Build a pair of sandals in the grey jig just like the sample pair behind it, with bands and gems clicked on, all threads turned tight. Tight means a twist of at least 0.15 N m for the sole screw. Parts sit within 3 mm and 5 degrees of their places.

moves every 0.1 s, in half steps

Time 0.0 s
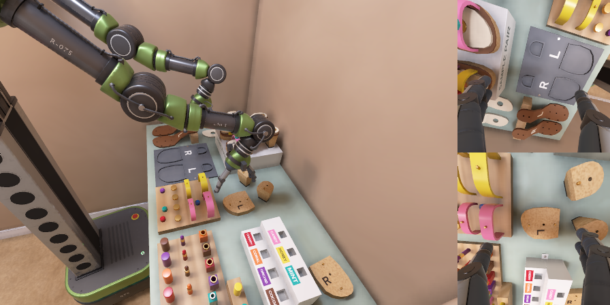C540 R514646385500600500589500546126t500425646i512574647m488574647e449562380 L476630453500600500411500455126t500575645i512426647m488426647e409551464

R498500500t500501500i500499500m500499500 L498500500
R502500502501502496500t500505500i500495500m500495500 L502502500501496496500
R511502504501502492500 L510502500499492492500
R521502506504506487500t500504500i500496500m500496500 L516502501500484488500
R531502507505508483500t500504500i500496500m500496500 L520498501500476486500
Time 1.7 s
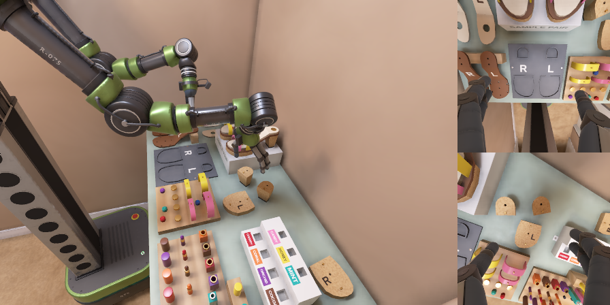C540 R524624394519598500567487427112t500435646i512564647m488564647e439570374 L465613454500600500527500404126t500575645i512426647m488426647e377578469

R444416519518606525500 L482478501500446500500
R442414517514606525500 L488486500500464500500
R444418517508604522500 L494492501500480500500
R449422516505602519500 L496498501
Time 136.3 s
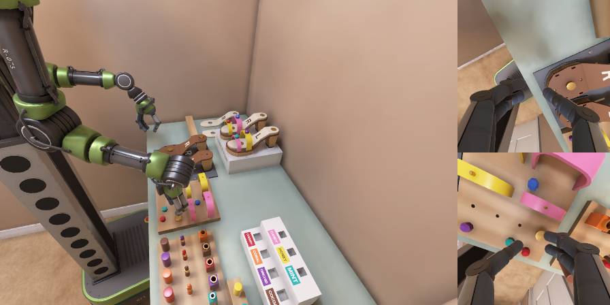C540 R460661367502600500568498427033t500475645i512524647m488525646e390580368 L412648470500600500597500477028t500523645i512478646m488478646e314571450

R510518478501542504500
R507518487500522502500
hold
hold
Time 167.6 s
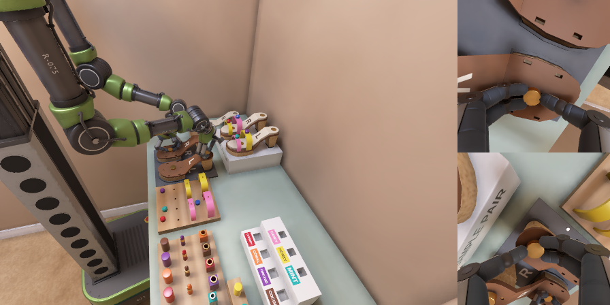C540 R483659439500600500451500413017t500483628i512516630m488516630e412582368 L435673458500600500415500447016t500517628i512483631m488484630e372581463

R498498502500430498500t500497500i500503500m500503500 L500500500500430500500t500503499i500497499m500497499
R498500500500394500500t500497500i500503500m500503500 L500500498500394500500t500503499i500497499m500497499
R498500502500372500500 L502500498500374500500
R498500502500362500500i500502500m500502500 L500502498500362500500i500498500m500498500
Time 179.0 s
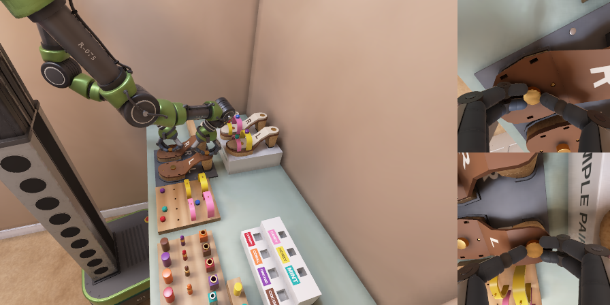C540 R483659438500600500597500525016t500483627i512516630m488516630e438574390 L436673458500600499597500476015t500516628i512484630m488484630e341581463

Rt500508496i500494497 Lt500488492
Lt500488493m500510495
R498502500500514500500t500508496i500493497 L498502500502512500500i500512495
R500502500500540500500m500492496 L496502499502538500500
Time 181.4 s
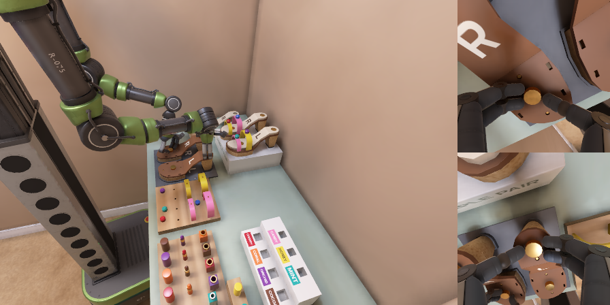C540 R483658438501600499520499402024t500479628i512520630m488520631e418581372 L436672458500600500471500404025t500521628i512479630m488480630e364582464

R498500502502358500500 L500502500498358500500m500498501
R498500500500358500500i500501500m500501500 L500500500498358500500
R498500500500358502500t500503501i500495500m500495500 L500502500498358500500t500496501i500504501m500504501
R496500499500356502500i500495500 L500502500500358498500
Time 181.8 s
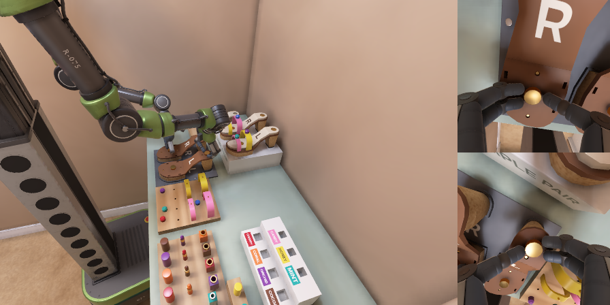C540 R483658438502600500584499445021t500480629i512518630m488519631e428579379 L436672458499600500548500412023t500520629i512480631m488480631e352582462

R496502499500364502500t500498501m500495500 L498504500500366498500t500495500i500505500m500505500
R496504497498380502500t500499501i500501500m500500499 L498504500500380498500t500500501i500505500m500505500
R498504498498394502500t500506497i500497498m500497498 L498506500500392498500t500498499i500502499m500502499
Rt500512494i500493496m500493496 L500506500500432498500t500492496i500505497m500505497
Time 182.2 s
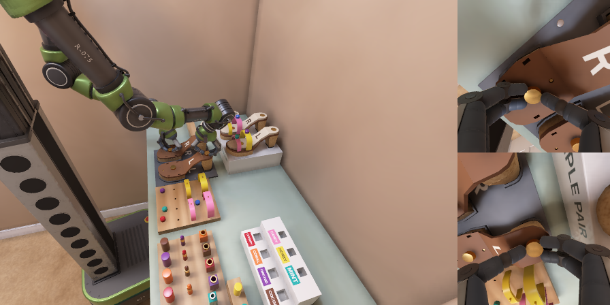C540 R483659438501600500600499509017t500482628i512517630m488516630e436575387 L436672458499600500592501461017t500518629i512483631m488484631e342581462

R498504500500490502500t500514492i500489495m500490495 L500506498500490498500t500487492i500509495m500508495
R498502502500544502500t500512493i500489495 L498504498500544498500t500486491i500511494m500510494
R498502500500582500500t500512493m500489495 L498504498502584498500m500511495
R500504500500610500500i500488494 L498504498500612498500t500487493
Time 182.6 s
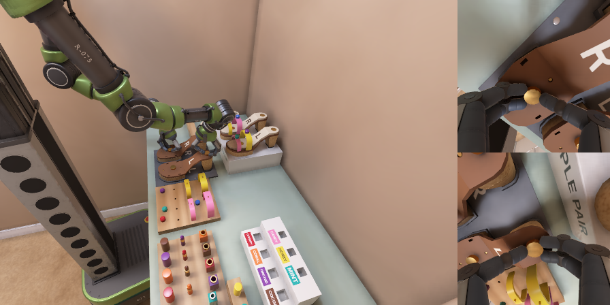C540 R483659438501600500599499488016t500483627i512517630m488516630e436575387 L436673458499600500583501444016t500516628i512483630m488484630e343581462

R500504500500628500500 L498504498500630498500
R500504502502638500500 L498504498498640498500
R500502502502642500500 L498504498498644500500
R500502502504644501500 L498504498498646500500
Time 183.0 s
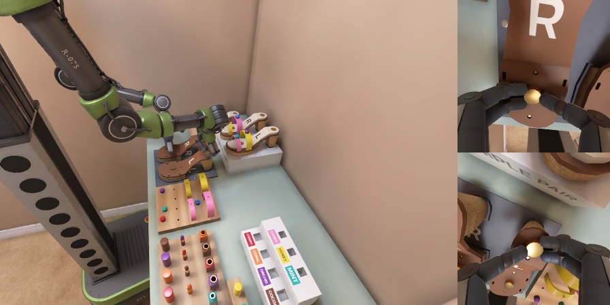C540 R483659439501600498565498424016t500483627i512517630m488516630e428579379 L435673458500600501522501403016t500516628i512483630m488484630e352582462

R500502502504644501500 L498504498498646502500
R500502500504644501500 L498504498498646502500
R502502500504642499500 L496504499498642502500
R502502500504634499500 L496502499498636502500
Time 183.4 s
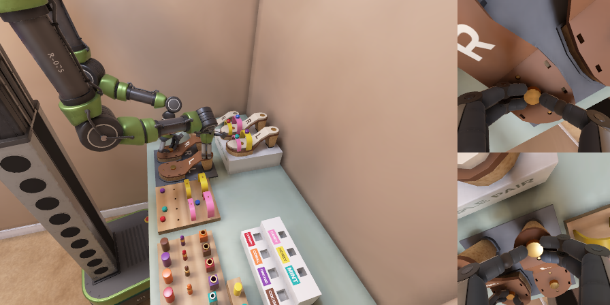C540 R483659438500600498492498400016t500483627i512517630m488516630e417581372 L435673458502600501447502415016t500516628i512483630m488484630e365582464

R502502502505620497500t500509496i500491496m500492496 L496502499499624504500t500490495i500509496m500508496
R502500502505584497500t500503499i500497499m500497499 L498500500499588504500t500497499i500503499m500503499
R502498502503542496500t500499500i500501500m500501500 L498498498499544504500t500501500i500499500m500499500
R500498502502484498500t500498500i500502500m500502500 L498498498498484502500t500502500i500498500m500498500
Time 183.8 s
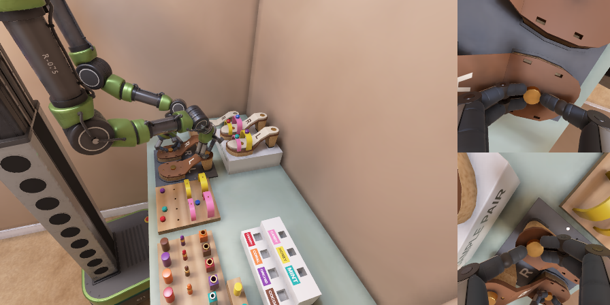C540 R483658439500600500451500413018t500482628i512517630m488517630e412582368 L435672458501600500416501446018t500517628i512482631m488483631e371581463

R500498500500434498500t500497500i500503500m500503500 L500500498500436502500t500503500i500497500m500497500
R498500500500396500500i500503500m500503500 L500500498500398500500t500503500i500497500m500497500
R498500502500374500500t500498500 L500500498500376500500
R498500502502364500500 L498502498498364500500t500502501m500498500
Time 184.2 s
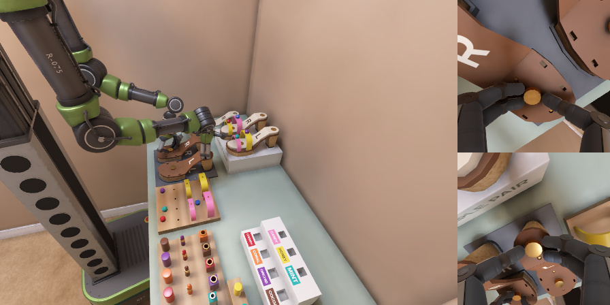C540 R483658438500600499503498400024t500479628i512520631m488520630e416582370 L436672458500600501455501411024t500520628i512479631m488480631e366582464

R498500502502358500500 L498502500498360500500t500502501
R498500502502358500500i500501500m500501500 L498502500498358500500t500502501m500499500
R498500500502358500500t500499501 L500500500498358500500
R498500500500358502500t500498501i500501500m500501500 L500502500498358500500t500501500
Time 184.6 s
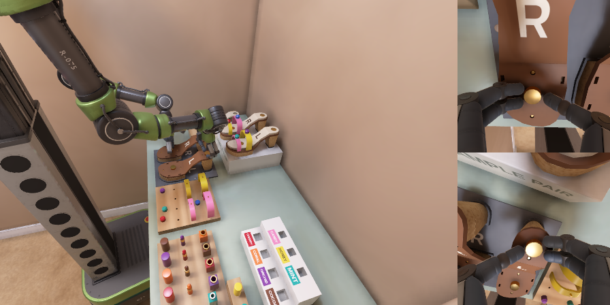C540 R483658438502600500572499431025t500479628i512521631m488521630e426580377 L436672458500600500532500405027t500522629i512479631m488478631e354582462

R498502500500356502500t500499501i500499500m500500501 L500502500500358500500t500500501i500501500m500501500
R498502500498366502500t500504501i500495500m500495500 L498504500500368498500t500495500i500505500m500505500
R496502497498380502500t500504501 L498504500500382498500
R496504497498394502500t500504501i500495500m500495500 L500506500500394498500t500495500i500505500m500505500
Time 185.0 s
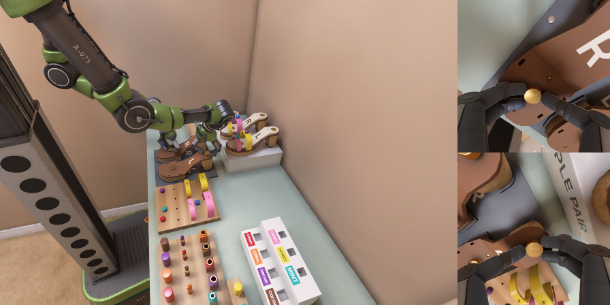C540 R483658438501600500600499497019t500481629i512517631m488517630e435576386 L436672458499600500586501450019t500518629i512482631m488482631e344581461

R498504498498420502500t500499500i500500499m500500499 L502506500501420496500t500501500i500501500m500500499
R498504498500452502500t500505497i500496498m500497498 L500506498501452496500t500495497i500504498m500503498
Rt500510494i500492496m500492496 L500504498500478498500t500490494i500508495m500507496
R498504500500494500500t500513492i500490495m500490495 Lt500487492i500511494m500510495
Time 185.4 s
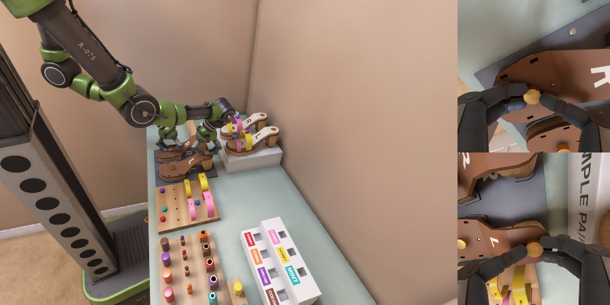C540 R483659438500600500597500525016t500483628i512516630m488516630e438574390 L436673458500600499597500476016t500516627i512483630m488483630e341581463

hold
R498502500t500512493i500489495m500489495 Li500511495m500511495
Lt500489494
R498504500500506500500t500510496 L498502500500508500500
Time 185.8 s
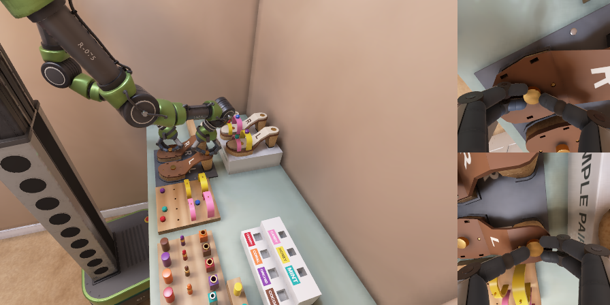C540 R483658438500600500597500525013t500486625i512516631m488516630e438574390 L436673458500600500597500476015t500516627i512484630m488483630e341581463

R498506500500530500500t500508498i500488494m500488494 L498502500500532500500i500511494
R500506500500558500500 L498502500502558500500
R500506500500582500500 L498502500500582498500
R500506500500606498500 L498502498500604498500
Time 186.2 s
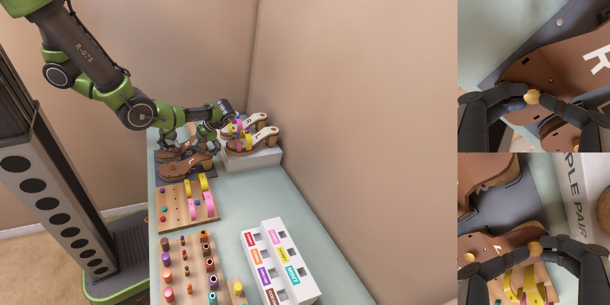C540 R483658438500600500600500495013t500486625i512516631m488516631e437575388 L436673458499600500585501448015t500516627i512484630m488484630e343581462

R500506502500624498500 L498502498498622498500
R500506502502638498500 L498502498498636498500
R500508502502642500500 L498502498498642500500
R500508500502644500500t500507498i500488492m500488492 L500502498498644500500
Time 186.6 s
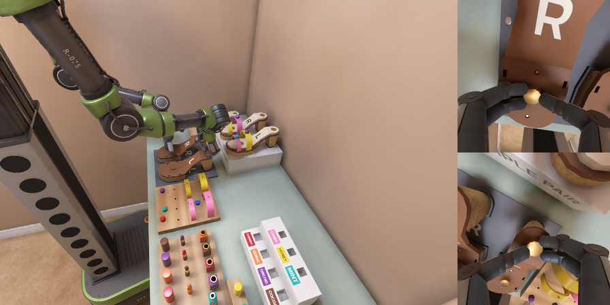C540 R483658439501600499571499430013t500486626i512516631m488516631e429579380 L435673458500600501529501404015t500516627i512484630m488484630e351582462

R502508500502646500500 L500502498500644500500
R502508500502646498500 L500502500500644500500
R502506500502644498500 L500502500500642502500t500490495m500512494
R500506498502638498500 L500502500500636502500
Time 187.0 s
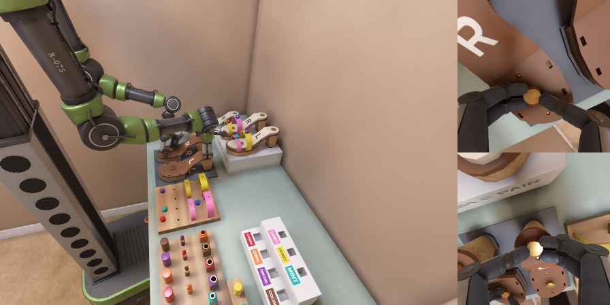C540 R483658439500600498501498400013t500486626i512516631m488516631e418581372 L435673458501600500452501412015t500516627i512484630m488484630e364582464

R500508498502630498500t500506499 L500502500500628502500t500490496m500511495
R502506500504602499500t500503500i500494497m500494497 L498500500500600502500t500495498i500505497m500505498
R502504502505564497500t500500499i500500501m500501500 L500498498500562502500t500500499i500500501m500500501
R500502500502508498500t500498500i500502500m500502500 L500498498502506502500t500501500i500498500m500498500
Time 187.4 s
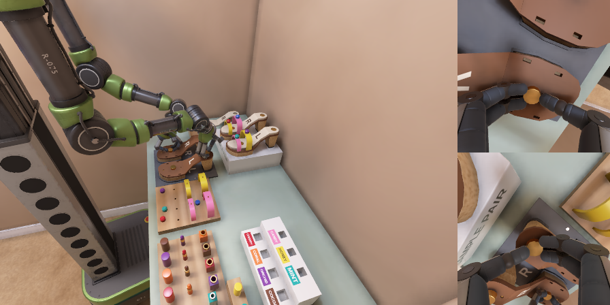C540 R483658439500600500451500413013t500486625i512516631m488516631e412582368 L435673458500600499415500447017t500516627i512483631m488483631e371581463

R500502500500452498500t500497500i500503500m500503500 L502498498502452500500t500503500i500497500m500497500
R498502500500410500500t500495501i500505500m500504500 L500500498502410500500t500504500i500497499m500496499
R498502502500382500500 L500500500500382500500
R497500504500368500500t500497501 L498502500500368500500i500497500m500498500
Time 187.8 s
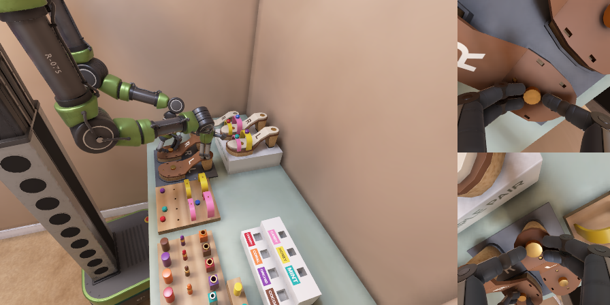C540 R483659438500600499495499400022t500481626i512521631m488520631e415582370 L435672458500600500448500414024t500520627i512480631m488479630e367581464

R497500504502360500500t500498500 L500502500498360500500t500502501i500498500
R498500502502358500500m500501500 L500502498498358500500t500502502
R498500500502358502500t500499501i500501500m500502500 L500502500498358500500
R498500500500358502500t500501504i500494500m500495500 L500502500500358500500t500497502i500505500m500504501
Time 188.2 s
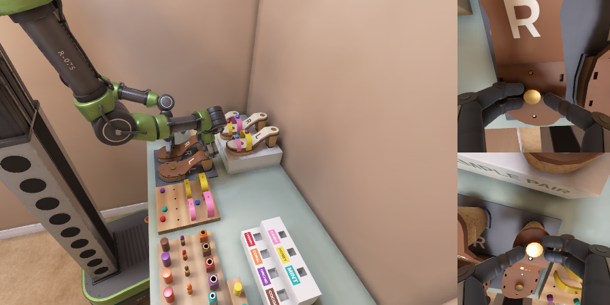C540 R483658438501600500567499426025t500480627i512521631m488521631e425580377 L436672458499600500524500403027t500522629i512478631m488479630e356582462

R498500498500358502500i500494499m500495500 L500502500500358498500t500496501
R498502498500362502500t500502502i500494499m500495500 L500504500500362498500t500495500i500505500m500505500
R498502498500376502500t500504501i500496500m500495500 L498506500500376498500t500495500i500505500m500505500
R498504498498390502500t500504498i500497499m500497499 L500506502500390498500t500496498i500503499m500503499
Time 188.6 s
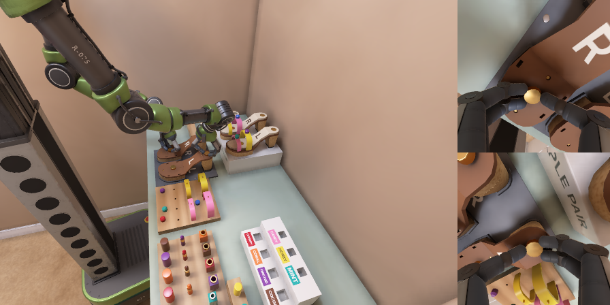C540 R483658438501600501600499490017t500482630i512516631m488516631e435576385 L436672458499600500583501445017t500517629i512483631m488483631e344581461

R498506498498414502500t500509494i500494496m500494496 L500506500500416498500t500492495i500507496m500506496
R498506500498468500500t500513491i500490494m500490494 L498506500500470498500t500487491i500510494m500510494
R498504500500524500500m500490494 L498506498500526498500i500511494
R498504500500570500500t500513492i500488494m500489494 L498504498500570498500t500487492i500512494m500511494
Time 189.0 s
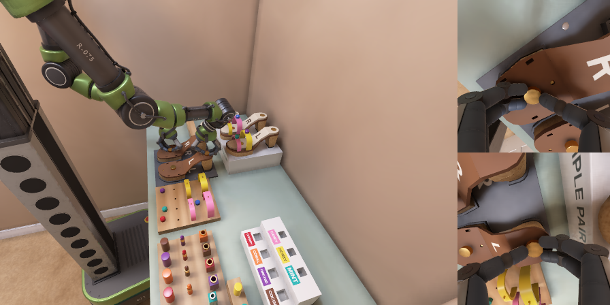C540 R483658438501600500600499507013t500486625i512515630m488516631e437575389 L436673458500600500591500459015t500515626i512483631m488484630e342581462

R500504500500602500500t500511495m500488494 L498504498500602498500t500488494
R500506500500624500500t500510496i500489494 L498506498500624500500t500491497i500513493
R500506502502638500500 L498506498500638500500m500512494
R500506502502644500500 L496506497500644500500
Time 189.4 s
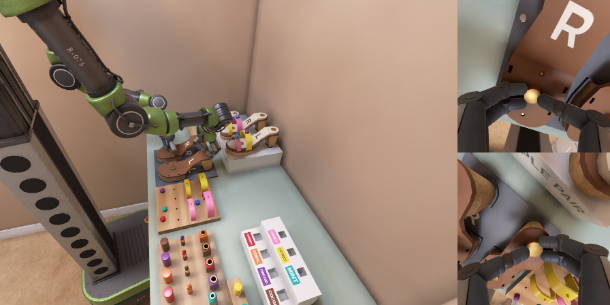C540 R483658439501600499584499445013t500486625i512515631m488516631e432578382 L436672458500600501548501412013t500513625i512483631m488483631e348582461

R500506502502646500500 L496506497498646500500
R500506500502646500500 L496506497500646500500t500492498i500514492m500512493
R500506500502646498500 L496506499500646502500
R500506500504646499500 L496506499500646502500
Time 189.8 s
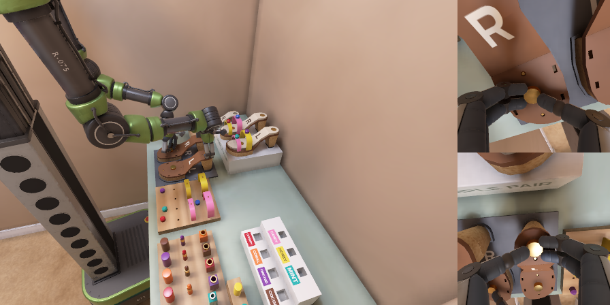C540 R483658439500600498521498402013t500486625i512515631m488517631e421581374 L435672458501600501472501404013t500513625i512483631m488483631e360582463

R500506500504640499500 L496506499500640502500
R500506500504632499500t500509496m500489494 L496506499500632502500t500493499
R500504502504602499500t500504498i500495497m500494497 L498504500500602502500t500497499i500507496m500506497
R500502502504564499500t500499500i500501500m500500501 L498502500499564504500t500501500i500499500m500499500
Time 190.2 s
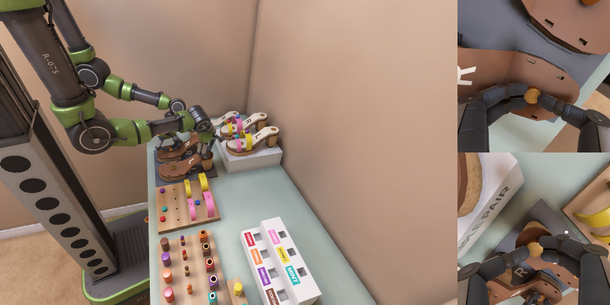C540 R483658438500600499456499410013t500486625i512515631m488517631e413582369 L435672458501600500419501442013t500513626i512483631m488483631e370581464

R500500502502508498500t500498500i500502500m500502500 L498502498500508502500t500502500i500498500m500498500
R500500502502454498500t500497500i500503500m500503500 L498502498500454502500t500503500i500497500m500497500
R498500502500412500500t500496501i500504500m500505500 L498502498500412500500t500504500i500495500m500496500
R498500502502384500500t500496501 L500502500500384500500t500504500m500496500
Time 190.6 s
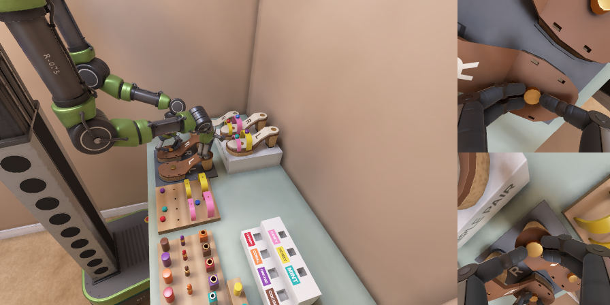C540 R483658438500600499477499403020t500483625i512519631m488520631e413582369 L435672458501600500434500424020t500517625i512479631m488480631e369581464

R497500504502368500500 L498502500500370500500
R498500502502360500500 L500500498500362500500t500503502
R498500502502356500500i500501500 L498500498498358500500t500503503
R498500500502356500500t500499502i500502500 L500500500498358500500t500503503
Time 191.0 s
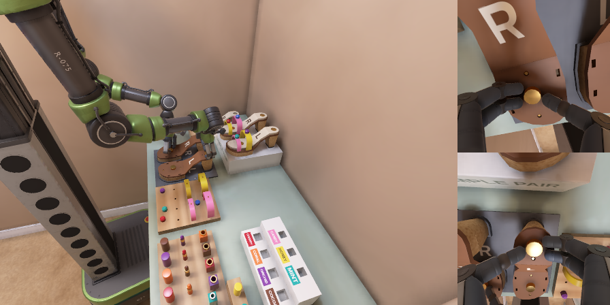C540 R483658438501600499551499414023t500481626i512520631m488522631e422581375 L436672458500600501504501400026t500520628i512477631m488478631e359582463

R498500500500356502500t500498503m500500499 L498502500498358500500t500503502
R498500500500358502500t500497503 L500504500498358500500i500501499
R498502500500362502500t500502502i500495500m500494499 L500504500498362498500t500496501i500506500m500505500
R498502498500376502500t500504501m500495500 L500504500500374498500
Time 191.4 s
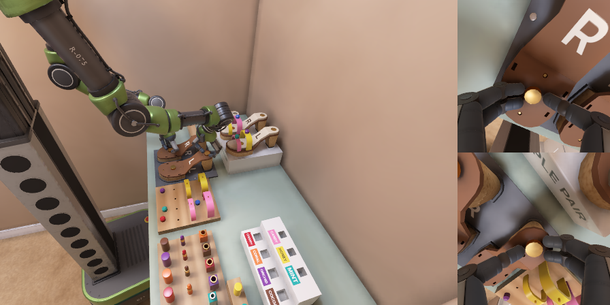C540 R483658438501600500597499475022t500480629i512519631m488519631e433577383 L436672458499600500573501432023t500520629i512480631m488480631e347581461

R496504497498390502500i500495500m500495500 L500504500500388498500i500505500m500505500
R496504497498408502500t500500501m500498500 L500506500500408498500t500501501i500505500m500505500
R498504498498438502500t500504497i500497498m500497498 L500506498501440496500t500497498i500503498m500503498
Rt500509494i500493496m500493496 Lt500491495i500507496m500506496
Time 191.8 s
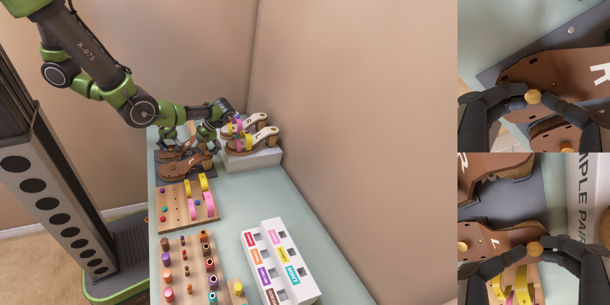C540 R483659438500600500597500522017t500483628i512517631m488516630e438574389 L436673458500600499596500474017t500518629i512483631m488484630e341581462

Rt500514491i500489494m500490495 Lt500486492i500510494m500509495
Lt500488493m500508496
Rt500511494i500488494m500489495 Lt500488493i500511494m500509495
Ri500489494 Lm500510495
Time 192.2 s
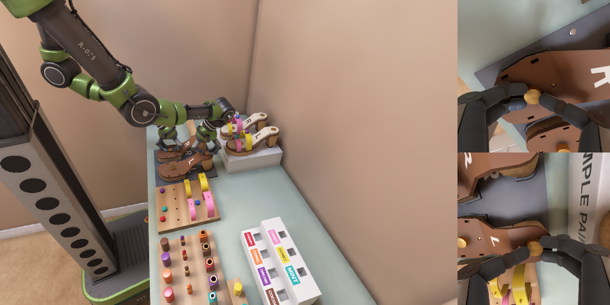C540 R483658438500600500597500525013t500486625i512516631m488516630e438574390 L436673458501600500597499476014t500514626i512483631m488484630e341581463

hold
L498506500500504502500t500493498i500512493m500511494
L498506500500524502500i500513493
L498508500502552502500t500492497i500513492m500512493
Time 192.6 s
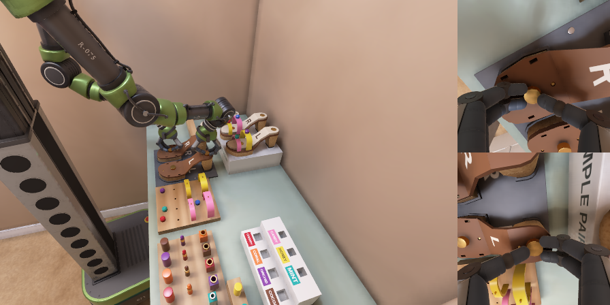C540 R483658438500600500597500525013t500486625i512516631m488516630e438574390 L436672458501600500596499471013t500514625i512483631m488484631e341581462

L498508500502578500500i500514492
L498510500500594500500
L498510498500602500500t500491496i500514491m500513492
L498510498500606500500
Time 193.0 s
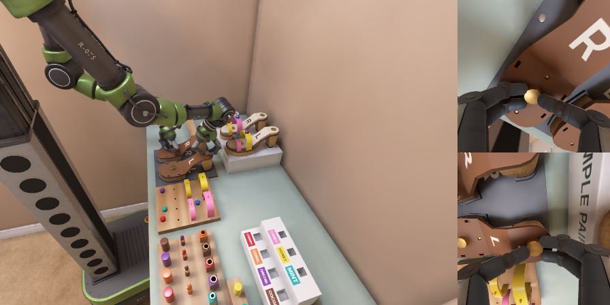C540 R483658438500600500597500525013t500486625i512516631m488516630e438574390 L436672458500600500571500429013t500513625i512483631m488484630e345581461

L498510498500608500500
L496510497500608500500t500490496i500516490m500514491
L496510497500608502500
L496510499500608502500
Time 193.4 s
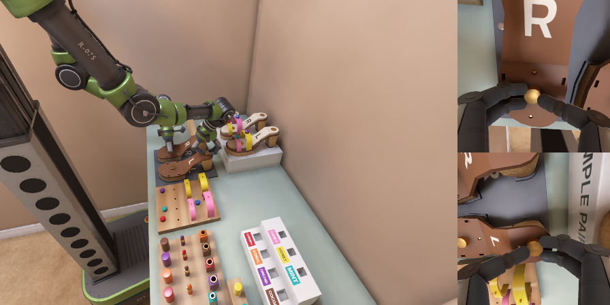C540 R483658438500600500597500525013t500486625i512516631m488516630e438574390 L436672458501600501521500402013t500513625i512483631m488484630e353582462

L496510499500608502500t500489496i500517489m500515490
L496510499500608502500
L496510499500594502500
R500502500500500500500 L500502500500474500500t500488495i500518488m500516489
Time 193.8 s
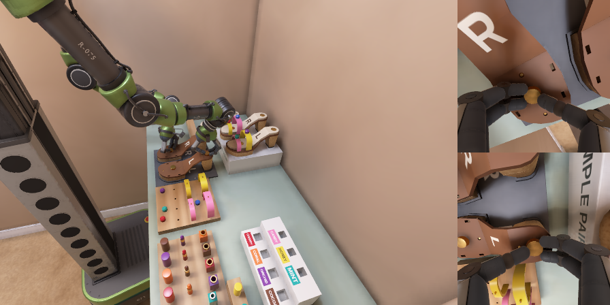C540 R483658438500600500597500525013t500486625i512516631m488516630e438574390 L436672458501600500468500405013t500514625i512483631m488484630e362582463

hold
hold
Lt500486493i500518488m500517489
hold
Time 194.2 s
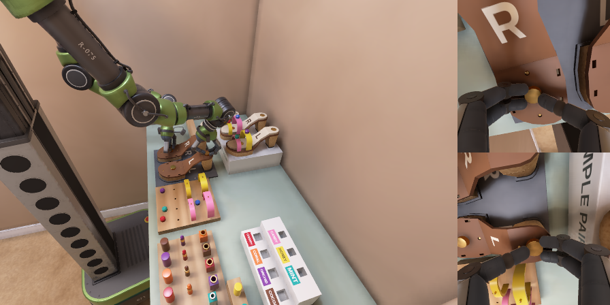C540 R483658438500600499597500525013t500486625i512516631m488516630e438574390 L436672458501600500496500400013t500514626i512484630m488484630e358582463

L498506498500514500500t500485492i500518487m500518488
L498508498500546500500
L498508498500562500500t500484491i500519486
L498508498502552500500
